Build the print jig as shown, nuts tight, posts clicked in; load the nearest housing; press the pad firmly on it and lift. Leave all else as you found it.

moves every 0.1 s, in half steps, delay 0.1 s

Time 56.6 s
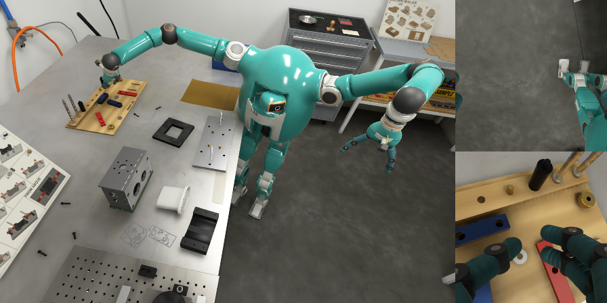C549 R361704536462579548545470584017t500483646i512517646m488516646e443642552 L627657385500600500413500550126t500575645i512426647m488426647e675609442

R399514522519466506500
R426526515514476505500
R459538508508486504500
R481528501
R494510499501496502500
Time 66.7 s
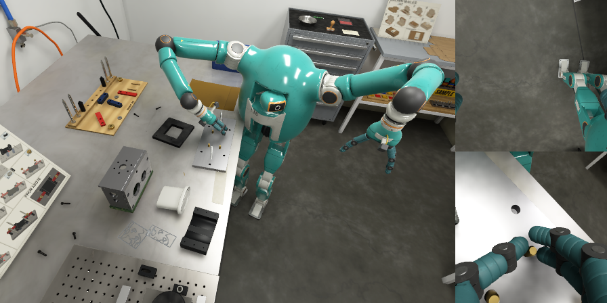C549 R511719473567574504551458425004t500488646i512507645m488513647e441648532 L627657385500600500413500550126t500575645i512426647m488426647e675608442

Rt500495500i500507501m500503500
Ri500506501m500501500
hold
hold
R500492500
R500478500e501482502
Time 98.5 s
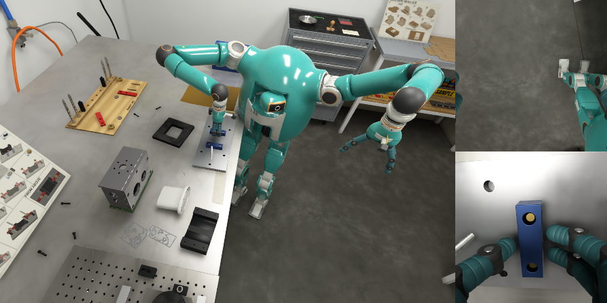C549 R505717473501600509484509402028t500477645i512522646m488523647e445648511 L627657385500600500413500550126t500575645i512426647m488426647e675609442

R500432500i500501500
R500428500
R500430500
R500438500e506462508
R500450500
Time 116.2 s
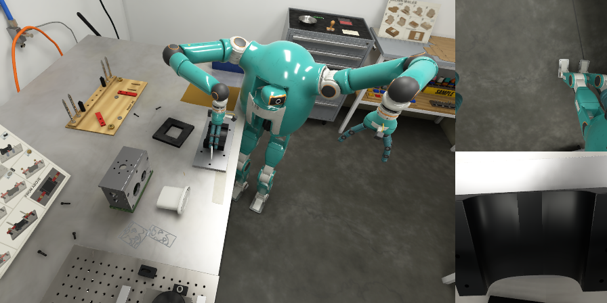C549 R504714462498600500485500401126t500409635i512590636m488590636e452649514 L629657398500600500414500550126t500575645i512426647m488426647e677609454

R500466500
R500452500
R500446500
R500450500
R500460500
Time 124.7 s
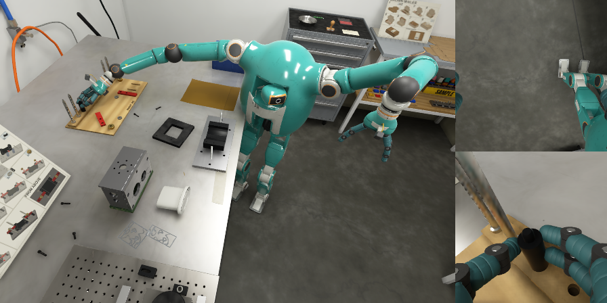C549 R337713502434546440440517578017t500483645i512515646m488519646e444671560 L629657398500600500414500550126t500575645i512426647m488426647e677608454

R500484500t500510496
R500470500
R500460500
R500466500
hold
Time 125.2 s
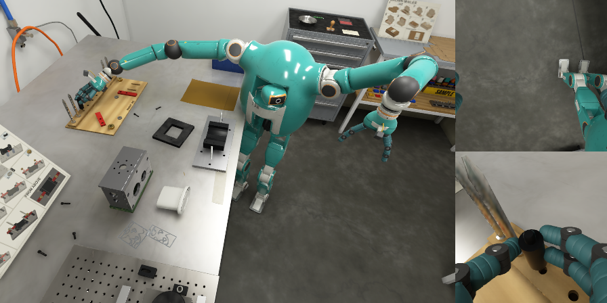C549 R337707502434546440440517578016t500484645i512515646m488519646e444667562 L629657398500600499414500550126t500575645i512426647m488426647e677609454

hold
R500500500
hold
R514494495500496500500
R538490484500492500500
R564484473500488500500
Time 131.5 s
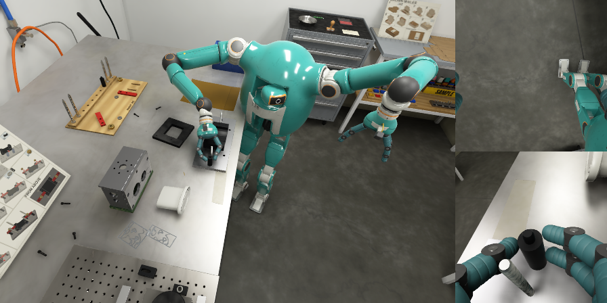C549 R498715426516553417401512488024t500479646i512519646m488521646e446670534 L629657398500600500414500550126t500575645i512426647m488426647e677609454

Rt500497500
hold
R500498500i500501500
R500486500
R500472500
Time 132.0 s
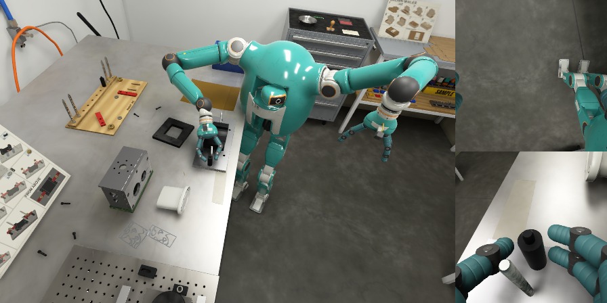C549 R498714426516553417401512488031t500475646i512523646m488524646e446670534 L629657398500600500414500550126t500575645i512426647m488426647e677609454

R500466500e496466498
R500468500
R500480500
hold
hold
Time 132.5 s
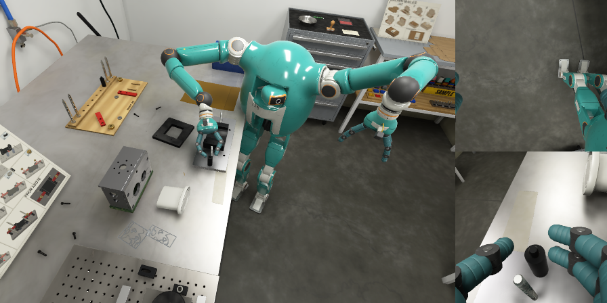C549 R498707426516553417401512488032t500475646i512524646m488524646e445664534 L629657398500600500414500550126t500575645i512426647m488426647e678609454

hold
R497474502t500498500i500502500m500502500
R490450507503502500500
R467454526513512498500m500502500
R444474549524524492500
R429484559530530490500
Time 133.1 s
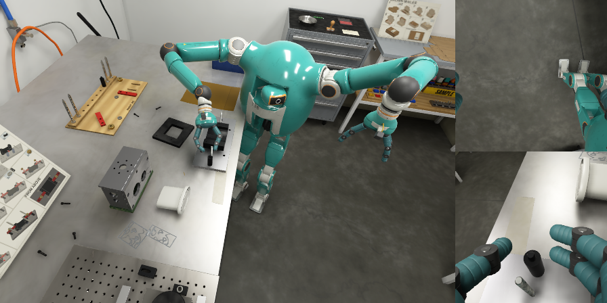C549 R494700429513556418401513493035t500473646i512525646m488525647e444656537 L629657397500600500414500550126t500575645i512426647m488426647e678609454

R426486562532532489500
R425488560532532489500e502448550
R425488560530530490500e506452545
R425488560530530490500
R423492561530532490500
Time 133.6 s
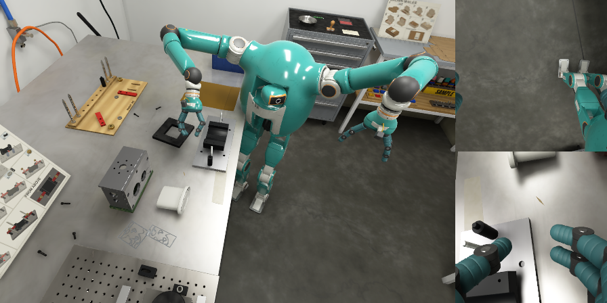C549 R474696446498576435406520526036t500473646i512526646m488526647e444642551 L629657398500600499414500550126t500575645i512426647m488426647e677609454

R424490558530532493500
R425492560528534497500
R425494560524536502500
R425496560521538505500
R425496560522540506500
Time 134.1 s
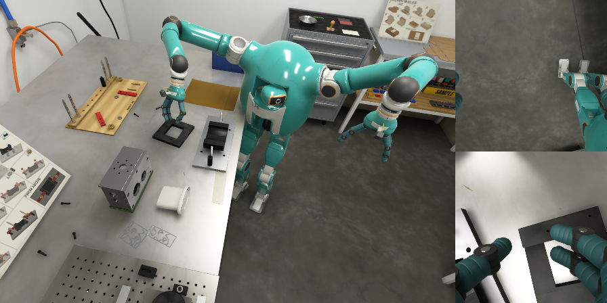C549 R453694463486590459421514559036t500473646i512526646m488526647e446637560 L629657398500600500414500550126t500575645i512426647m488426647e677609454

R425498560520540507500
R425498560520538507500
R423500561522538506500
R424500558522538506500
R424502558520538510500e500496497
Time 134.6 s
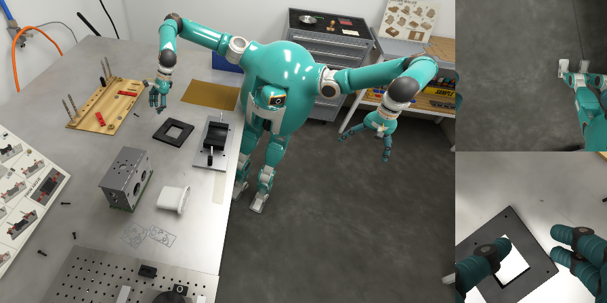C549 R432694481470594486448497585036t500473646i512526646m488526647e447636564 L629657398500600500414500550126t500575645i512426647m488426647e677609454

R425502560516538515500e502494499
R427502559513538521500
R425504560512536523500
R425506560512534526500
R425506560512534526500
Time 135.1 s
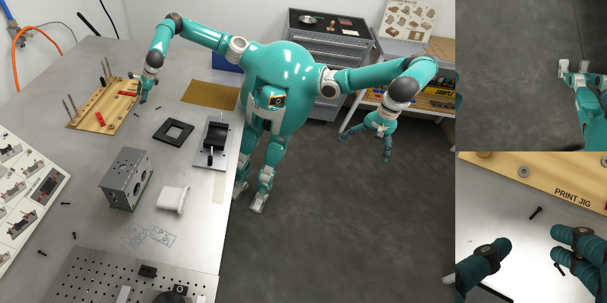C549 R411694499457589512482478596036t500473646i512526646m488526647e447636565 L629657398500600499414500550126t500575645i512426647m488426647e678609454

R426506562511536525500
R425506560511536525500
R425508560512534526500
R424510558510532527500
R425512560508530531500
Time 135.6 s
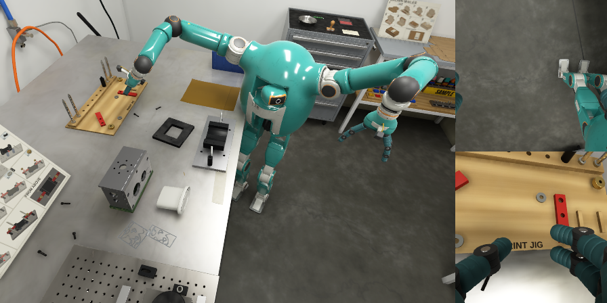C549 R390696516446575538521469593036t500473646i512526646m488526647e446639563 L629657398500600499414500550126t500575645i512426647m488426647e678609454

R425514560506526535500
R425514560506522538500
R423514561504522539500e495520486
R423516561504520539500e495522479
R424514558504520539500
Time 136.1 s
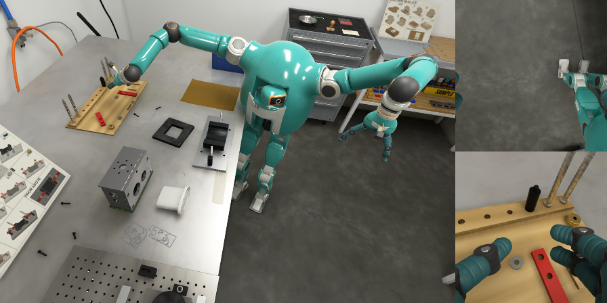C549 R369699534437553557553476581036t500473646i512526646m488526647e444645560 L629657398500600499414500550126t500575645i512426647m488426647e678609454

R427516559504520539500
R427520559506520538500
R429518555504518536500
R448528538502512526500
R473540520501506514500
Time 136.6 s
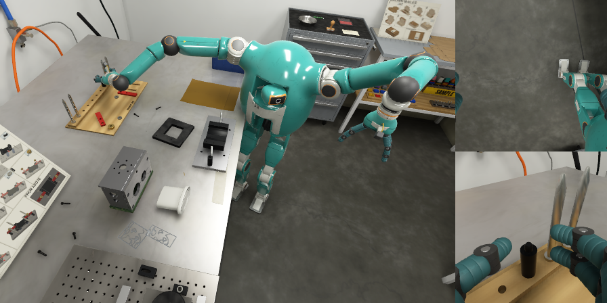C549 R349702551435526571573495568036t500473646i512526646m488526647e443658549 L629657398500600500414500550126t500575645i512426647m488426647e677609454

R489532508500502507500
hold
hold
hold
R500516497500500497500
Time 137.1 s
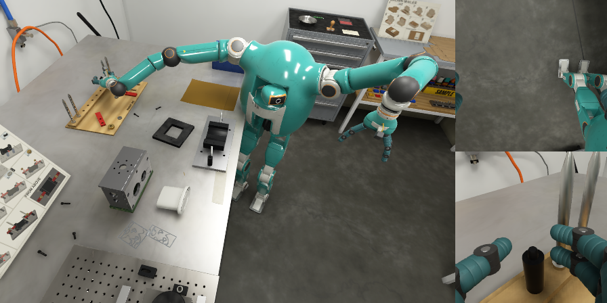C549 R345707554435521573575500566036t500473646i512526646m488526647e444667543 L629657398500600499414500550126t500575645i512426647m488426647e677609454

R502532496
R502536496
R502530499
R500518500
R500506500
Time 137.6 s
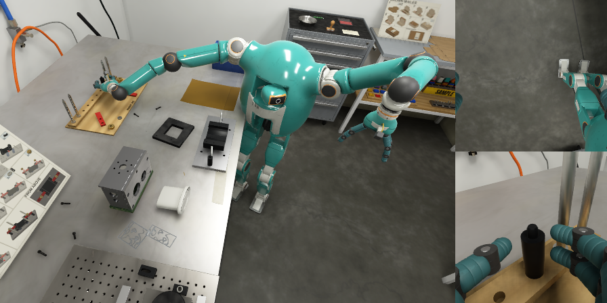C549 R345714553436522573575499566036t500473646i512526646m488526647e445672540 L629657398500600500414500550126t500575645i512426647m488426647e677609454

hold
R500500500
Rt500505500i500496500m500496500
Rm500495500
Rt500505500i500496500m500495500
Rt500505500i500496500m500495500
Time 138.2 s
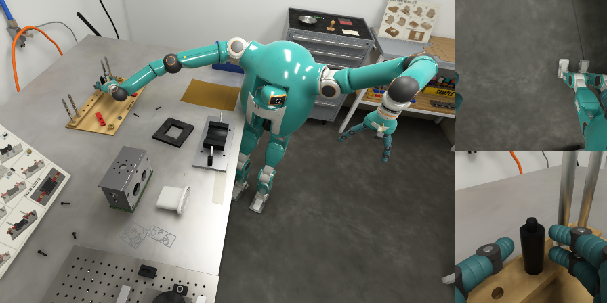C549 R345715553436522573575499566030t500476646i512523646m488523647e445673539 L629657398500600500414500550126t500575645i512426647m488426647e677609454

Rt500505500i500496500m500495500
Rt500505500i500496500m500495500
Rt500505500i500496500m500500499
Rt500501500i500495500m500501500
Rt500503498i500499499m500497499
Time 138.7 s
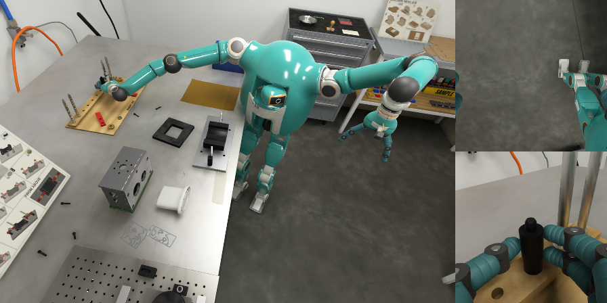C549 R345715553436522573575499566019t500483646i512519647m488519647e445673539 L629657398500600500414500550126t500575645i512426647m488426647e677609454

Rt500507497i500496498m500493499
Rt500511495i500493497m500491497
Rt500511496i500492497m500491497
hold
hold
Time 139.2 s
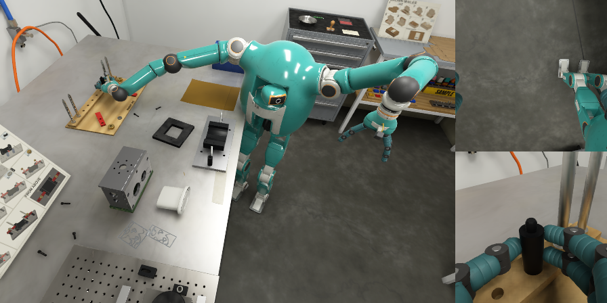C549 R345715554436522573575499566017t500484645i512518646m488517646e445673539 L629657398500600500414500550126t500575645i512426647m488426647e677609454

R500490500
R500478500
R503464498
R511460492500496500500
R529470479500490500500
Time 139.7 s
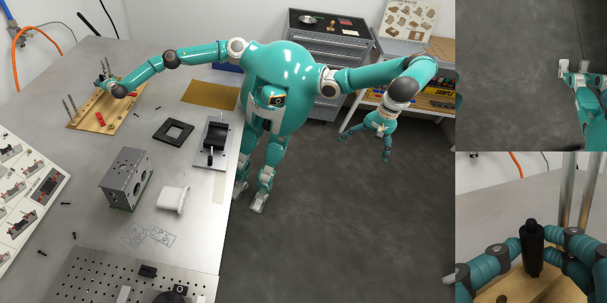C549 R346710553435522573575499566017t500484645i512518646m488517646e444669542 L629657398500600500414500550126t500575645i512426647m488426647e677609454

R545484467500486500500
R558490457500482500500
R565490450500478500500
R571490445500476500500
R575492443500476500500
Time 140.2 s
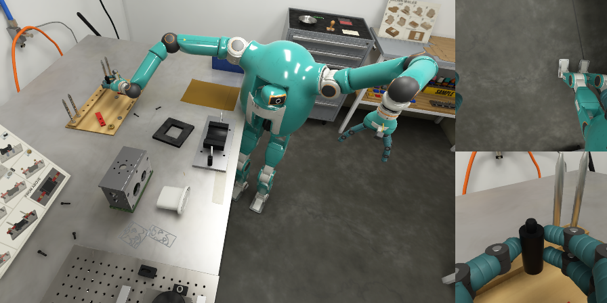C549 R360706541424522561562499578017t500484645i512518646m488517646e443655555 L629657398500600500414500550126t500575645i512426647m488426647e677609454

R570492446500478500500
R557492456500482500500
R537494470500488500500
R517498485
hold
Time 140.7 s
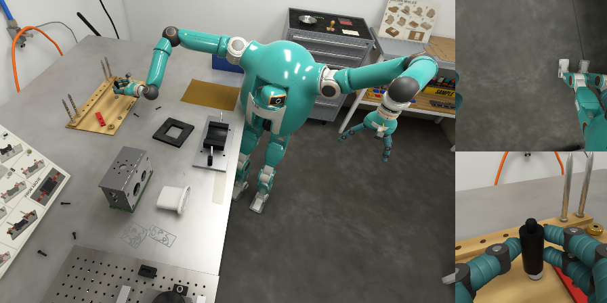C549 R374704529415523547548499588017t500484645i512518646m488517646e444650561 L629657398500600500414500550126t500575645i512426647m488426647e677609454

R500500500
hold
B498501500
B491503500
B480507500
B467511500
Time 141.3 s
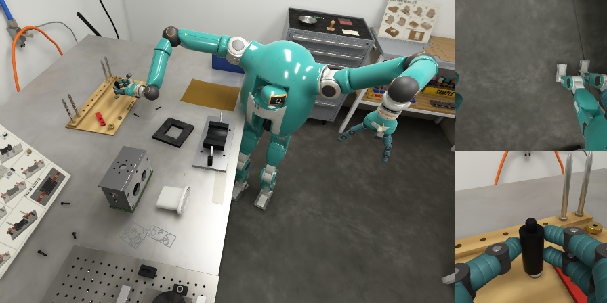C549 R375704530415523547548498588017t500484645i512518646m488517646e445650562 L629657398500600500414500550126t500575645i512426647m488426647e679609455

R506494505 B457515500
B449518500
B444520500
B441520500
B441520500
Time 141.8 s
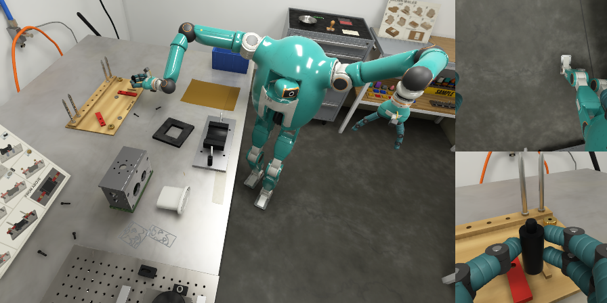C549 R395704547415522547548499587017t500484645i512518646m488517646e464650578 L649657415500600500414500550126t500575645i512426647m488426647e698609472

B443520500
B449518500
B457515500
B466512500
B477508500
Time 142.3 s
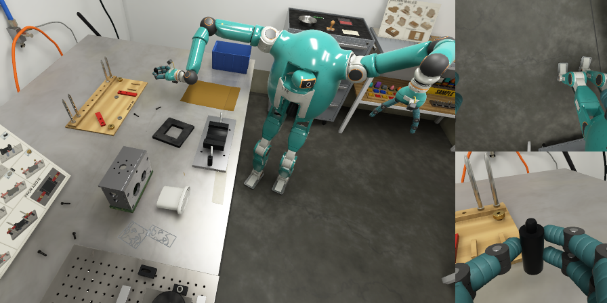C549 R419703568415522547548499588017t500484645i512518646m488517646e488650599 L673657436500600499414500550126t500575645i512426647m488426647e721609492

B489503500
hold
hold
hold
hold
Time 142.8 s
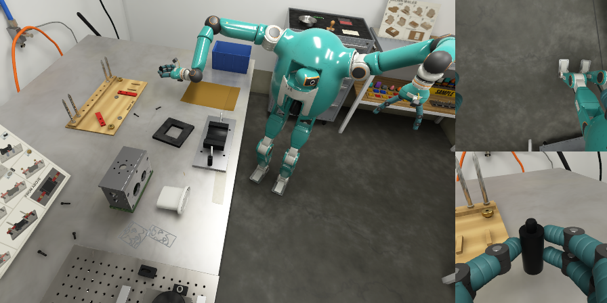C549 R423704572415523547548499588017t500484645i512518646m488517646e492650603 L677657440500600500414500550126t500575645i512426647m488426647e726609497

hold
hold
hold
hold
hold
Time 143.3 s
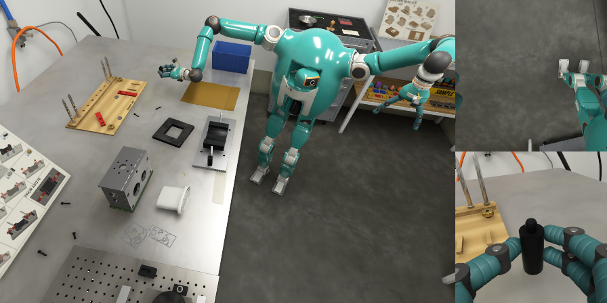C549 R423704572415522547548499588017t500484645i512518646m488517646e493650603 L677657440500600500414500550126t500575645i512426647m488426647e726609497

R523498483500492500500
R545500467500486500500
R565500450500480500500
R578500440500474500500
R583500437500472500500
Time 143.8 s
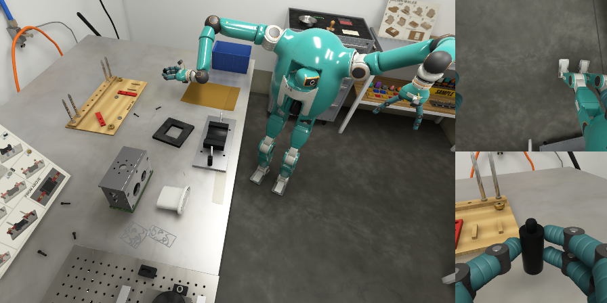C549 R432704565411523539540499592017t500484645i512518646m488517646e493649603 L677657440500600500414500550126t500575645i512426647m488426647e726609497

R583500437500472500500
R581502435500472500500
R583502434502472499500e496506468
R581502435502472499500e497506462
R583500434499472498500e499508458
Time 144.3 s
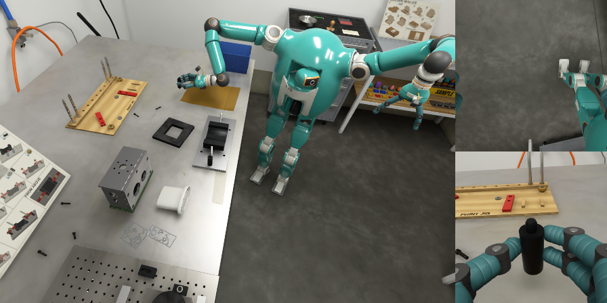C549 R454705547404523514514498599017t500484645i512518646m488517646e492651598 L677657440500600499414500550126t500575645i512426647m488426647e726609497

R583500437499472498500e503498446
R583502437500472500500e504492435
R581502435500472500500e508490427
R581500435500472500500e513490426
R581500435502472499500e516492424
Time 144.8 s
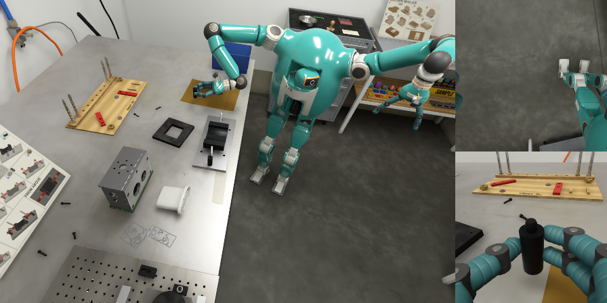C549 R477705528404524487486499599017t500484645i512518646m488517646e493650583 L677657440500600500414500550126t500575645i512426647m488426647e726609497

R583502437502472499500e523484416
R583502437502472499500e534474408
R581498435500472500500e543464406
R580502436500472500500t500509497m500490497e553460406
R573504441499474498500e559462412
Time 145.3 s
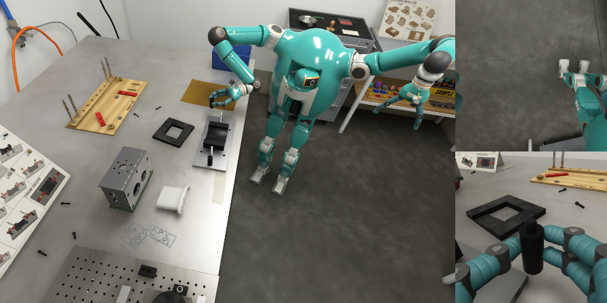C549 R500706509411525462460498592017t500484645i512518646m488517646e500645559 L677657440500600499414500550126t500575645i512426647m488426647e726609497

R550518460500484497500e550480433
R524534482502492499500e534502455
R507524492e518506477
hold
hold
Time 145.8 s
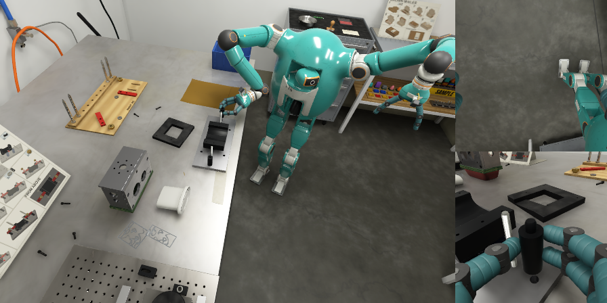C549 R511711499417525450448498585017t500483645i512517646m488517646e512641543 L678657440500600500414500550126t500575645i512426647m488426647e726609497

hold
R500506503e504500495
R500514503e509502488
R500516500e512504486
R500516500e512504486
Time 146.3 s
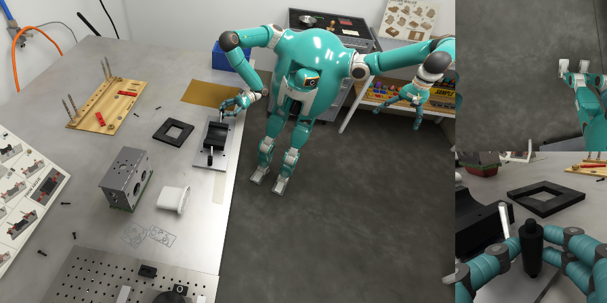C549 R511713500417525450448498585017t500483645i512517646m488517646e512641541 L677657440500600500414500550126t500575645i512426647m488426647e726609497

R500518500e509508488
R498516501
R500508500
hold
hold
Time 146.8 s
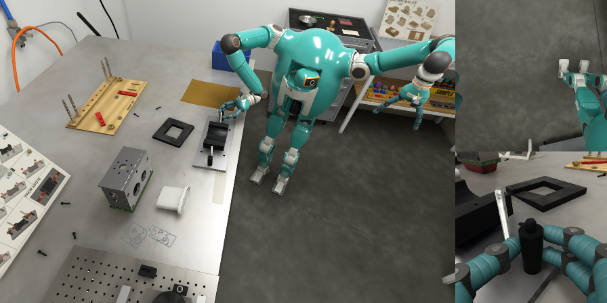C549 R511716500417525450448498586017t500483645i512517646m488517646e514643539 L677657440500600500414500550126t500575645i512426647m488426647e726609497

Rt500508498i500495499m500493498
Rt500503499i500498499m500498499
Rt500499500i500501500m500501500
Rt500498500i500502500m500502500
Rt500497500i500503500m500503500
Rt500496500i500504500m500504500
Rt500494500i500504500m500505500
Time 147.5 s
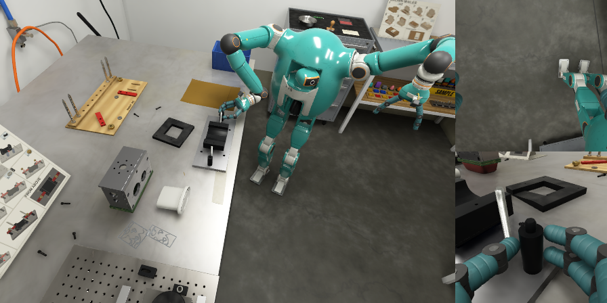C549 R511716500417525450448498586023t500480646i512520646m488520647e514643539 L678657440500600500414500550126t500575645i512426647m488426647e726609497

hold
hold
hold
R500496500
R500476500
R499450498
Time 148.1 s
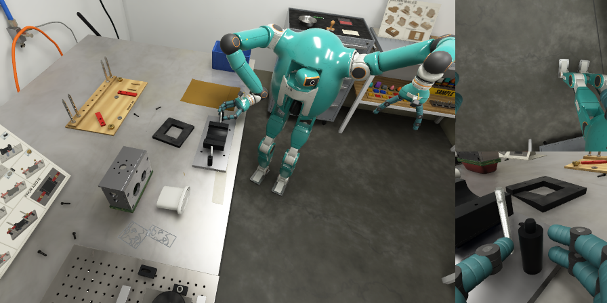C549 R511716500417525450448498586032t500475646i512523646m488524647e514643539 L678657440500600500414500550126t500575645i512426647m488426647e726609497

R498430494
R497420490
R498416487
R497414485
R498416484e506432538
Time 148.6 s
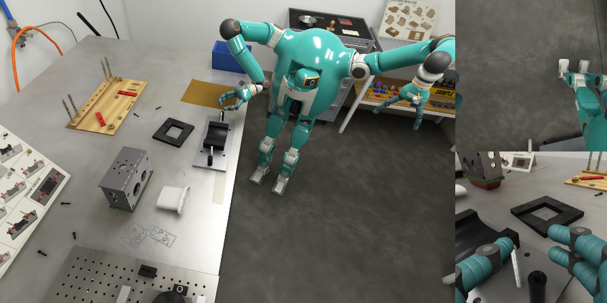C549 R511698498417525450448498585032t500475646i512523646m488524647e513628547 L678657440500600500414500550126t500575645i512426647m488426647e726609497

R498416487
R498424487
R499440488
R500466493
R499488498
